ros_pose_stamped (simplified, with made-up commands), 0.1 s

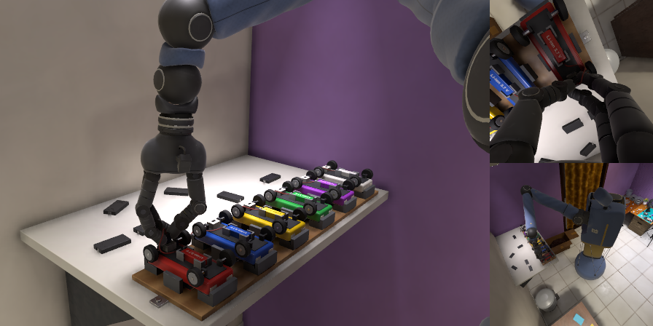R 460 -572 882, 6 9 -99, 96 27 8, 0, tips 0 -4 173, 15 18 179, -15 3 175. Base. Camera 356 109 1231, -4 -95 -31, -100 3 3
pose: {position: {x: 0.4602, y: -0.5722, z: 0.8818}, orientation: {x: -0.601, y: -0.798, z: -0.053, w: 0.004}}
gripper: {position: 0.0000}
thumb: {thumb_x: 0.0000, thumb_y: -0.0040, thumb_z: 0.1731}
index: {index_x: 0.0152, index_y: 0.0183, index_z: 0.1793}
middle: {middle_x: -0.0152, middle_y: 0.0028, middle_z: 0.1745}
base: {forward: 0.0000, left: 0.0000, turn_left: 0.000}

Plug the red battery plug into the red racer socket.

pose: {position: {x: 0.4593, y: -0.5716, z: 0.8809}, orientation: {x: -0.601, y: -0.798, z: -0.050, w: 0.004}}
thumb: {thumb_x: 0.0000, thumb_y: 0.0224, thumb_z: 0.1565}
index: {index_x: 0.0152, index_y: -0.0121, index_z: 0.1655}
middle: {middle_x: -0.0152, middle_y: -0.0149, middle_z: 0.1647}
base: {forward: 0.0000, left: 0.0001, turn_left: 0.000}
